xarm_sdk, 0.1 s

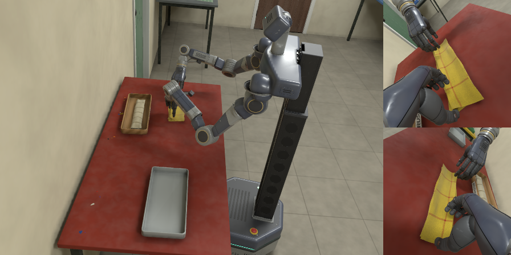R 533 -275 54, -2 -2 -100, 0 100 -2, 61, tips 15 9 125, 21 84 125, 4 85 126, -12 85 122, -27 87 109. L 506 -37 54, -2 2 -100, -23 97 2, 61, tips 15 -9 124, 21 -84 125, 4 -85 125, -13 -85 122, -27 -87 110. Base. Camera 122 1508 1135, 14 -79 -60, -97 -23 8
right.set_servo_cartesian([532.6, -274.8, 54.2, -179.1, -1.0, -179.9])
right.set_gripper_position(538)
right.move_thumb(15.2, 8.7, 124.5)
right.move_index(21.3, 84.1, 125.3)
right.move_middle(4.0, 85.0, 125.6)
right.move_ring(-12.4, 84.5, 121.7)
right.move_little(-27.5, 86.6, 108.9)
left.set_servo_cartesian([505.7, -36.8, 53.9, 178.7, -0.9, -166.7])
left.set_gripper_position(536)
left.move_thumb(15.2, -9.0, 124.2)
left.move_index(20.8, -84.4, 125.3)
left.move_middle(4.1, -84.7, 125.1)
left.move_ring(-12.6, -85.1, 121.5)
left.move_little(-27.4, -86.8, 109.6)
base.move(0.0, 0.0, 0.0)

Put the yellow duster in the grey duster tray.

right.set_servo_cartesian([525.0, -276.2, 42.3, -180.2, -0.1, -173.9])
right.set_gripper_position(541)
right.move_thumb(15.3, 8.8, 124.5)
right.move_index(21.3, 84.2, 125.2)
right.move_middle(4.0, 84.8, 125.6)
right.move_little(-27.4, 86.7, 108.9)
left.set_servo_cartesian([498.0, -37.7, 42.2, 179.7, -0.1, -172.7])
left.set_gripper_position(537)
left.move_thumb(15.3, -8.9, 124.6)
left.move_index(20.8, -84.2, 124.9)
left.move_middle(4.1, -85.3, 125.0)
left.move_little(-27.9, -85.9, 109.6)
base.move(0.2, 0.0, 0.0)
